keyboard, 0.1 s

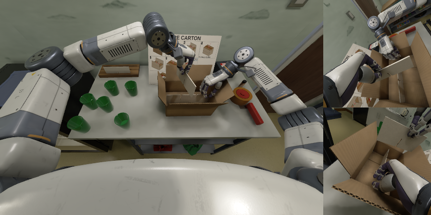R 255 463 375, 0 97 -24, -100 -1 -2, 10, tips 15 34 124, 21 59 125, 4 59 125, -12 60 122, -28 62 109. L 104 329 409, 11 99 4, -89 12 -44, 0, tips 15 -39 125, 25 -51 126, 7 -53 125, -10 -43 56, -22 -42 51. Base. Head 0 57. Camera 558, 0 84 54, 100 0 0

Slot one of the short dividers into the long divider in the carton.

L> f15
